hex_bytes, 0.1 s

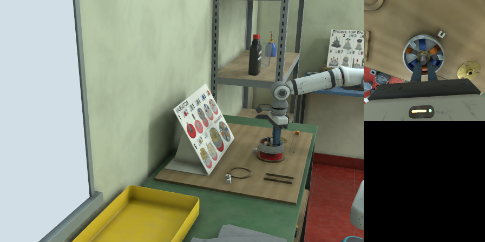R 406 710 1720, -1 100 0, -17 -1 99, 14. Base. Camera 799, 0 34 94, 100 0 0

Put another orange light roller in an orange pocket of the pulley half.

800800800800800800E81800800800
